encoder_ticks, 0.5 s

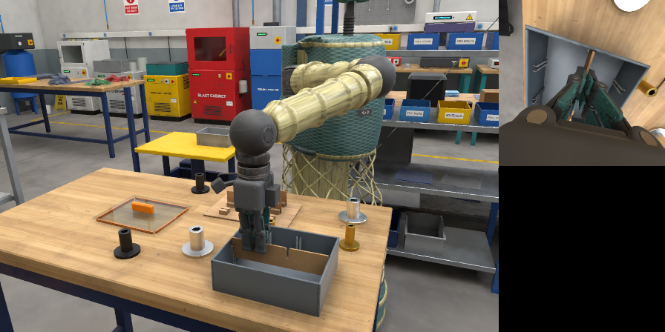R joints 99 -1 -78 67 -103 83 66, 822 -666 952, 0 0 -100, -75 66 0, 2. Torso joints 617. Base. Camera 1485 -887 1362, -90 29 -33, 31 95 -2
3171,2037,1158,2815,882,2990,2803,2,617,0,0,2048

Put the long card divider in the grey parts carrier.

3165,2036,1163,2818,887,2982,2801,0,617,0,0,2048
